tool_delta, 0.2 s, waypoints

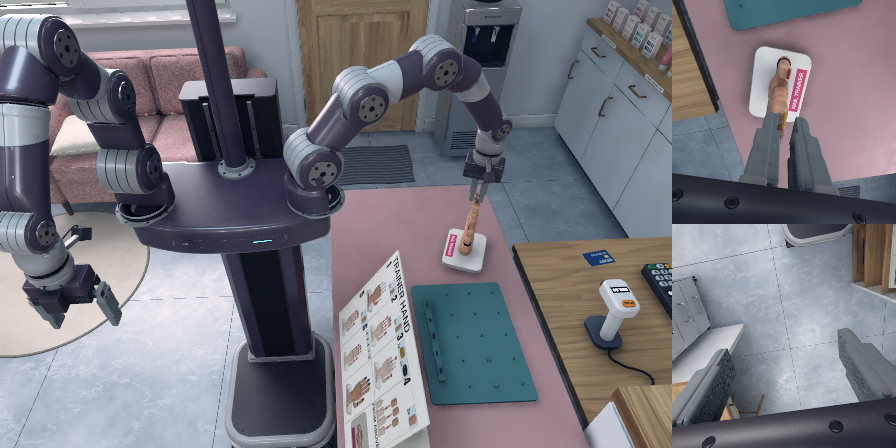R -470 695 473, 0 100 0, 100 0 4, 94. L 361 838 945, 0 100 0, -94 0 33, 14. Base. Camera 1105, -2 70 71, 100 3 0

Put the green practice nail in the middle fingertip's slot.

R500499500500500500500 L514504483500500500500 B500500500
